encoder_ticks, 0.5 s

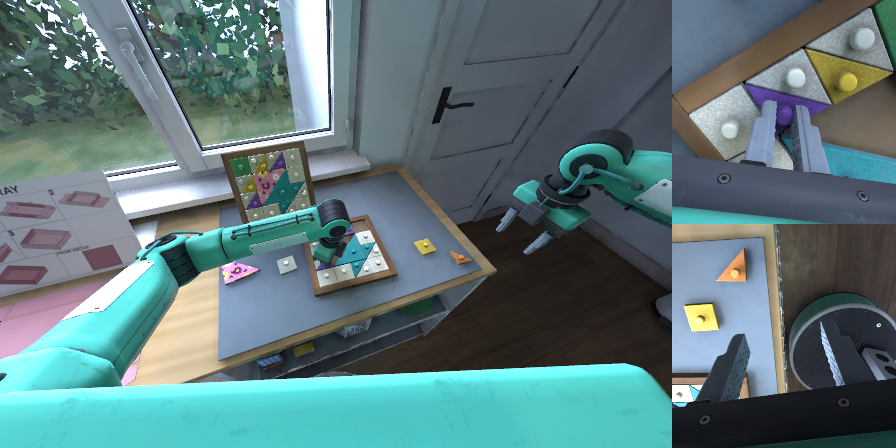R joints 97 84 -92 123 -87 94 106, 432 -431 993, -1 0 -100, -92 -40 1, 60. L joints 59 17 -79 101 57 -102 142, 505 9 802, 5 11 -99, 89 -45 0, 14. Torso joints 614. Base. Head -2 49. Camera 133 -5 1402, 66 -2 -75, -4 -100 0
3153,3005,996,3449,1059,3114,3249,60,2719,2239,1155,3194,2695,886,3660,14,614,0,0,2048,2023,2602

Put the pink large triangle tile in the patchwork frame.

3153,3006,996,3449,1058,3113,3249,60,2728,2242,1165,3205,2706,870,3662,28,614,0,0,2048,2022,2602
